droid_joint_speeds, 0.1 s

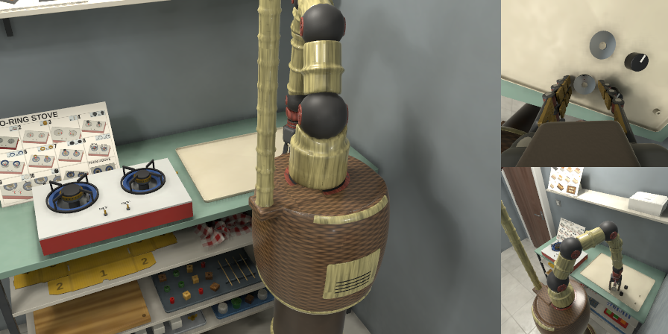R joints 21 29 45 94 -1 12 -45, 463 -169 33, 0 0 -100, 42 -91 0, 60. Torso joints 408. Base. Camera -943 639 1079, 76 -34 -55, -40 -92 1

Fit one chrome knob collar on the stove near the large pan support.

[0.00, 0.00, 0.00, 0.00, 0.00, 0.00, 0.00, 0.71, 0.000, 0.000, 0.000, 0.00]
